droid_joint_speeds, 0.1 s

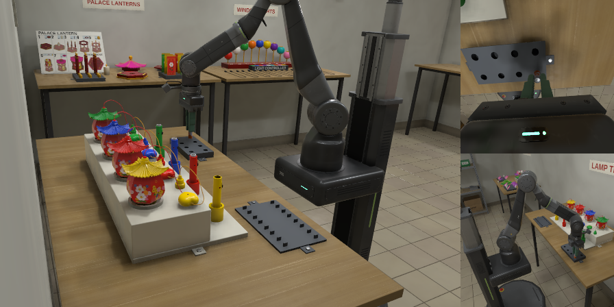R joints 28 34 91 0 55 -27, 440 -275 59, 0 0 -100, -2 -100 0, 13. Torso joints 365. Base. Camera 977 973 460, -46 -82 -34, -88 48 5

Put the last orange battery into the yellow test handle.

[-0.05, -0.16, -0.05, 0.00, 0.21, 0.05, 1.00, 0.000, 0.000, 0.000, 0.00]
